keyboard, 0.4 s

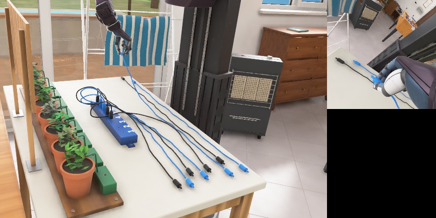R -157 360 1419, -7 100 -6, 93 8 36, 7, tips 15 28 104, 16 49 105, 4 47 104, -9 36 47, -18 35 43. Base. Camera 536, 4 40 92, 100 -9 0

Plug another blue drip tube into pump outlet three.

> a9 r11 s76 k12 e8 j3 x7 thumb -3 -10 8 index 1 5 3 middle 1 6 4
